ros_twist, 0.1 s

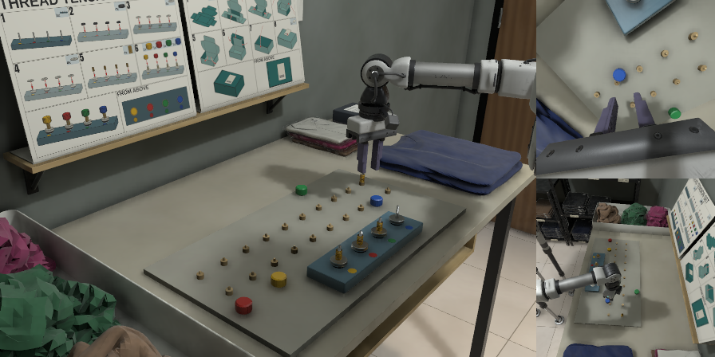R 723 -156 104, 0 1 -100, 16 99 1, 29. Base. Camera -42 793 597, 70 -59 -40, -64 -77 0

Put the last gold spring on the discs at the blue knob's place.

twist: {linear: {x: 0.112, y: -0.104, z: -0.043}, angular: {x: 0.04, y: 0.02, z: -2.10}}
gripper: {position: 0.029}
cmd_vel: {linear: {x: 0.000, y: 0.000}, angular: {z: 0.00}}
